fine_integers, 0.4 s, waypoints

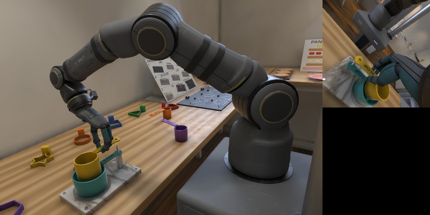R 423 168 979, -1 8 -100, -100 0 1, 13, tips 13 26 105, 20 52 105, 5 52 105. Base. Camera -19 465 1254, 57 -75 -33, -81 -58 -7
42336,16840,97866,-21894,21867,940,1320,1296,2630,10461,2021,5193,10544,539,5226,10509,0,0,0

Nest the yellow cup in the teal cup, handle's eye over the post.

42432,16774,96202,-22121,21664,945,39,1522,4016,10036,1900,4475,10325,503,4638,10250,-1,-2,0
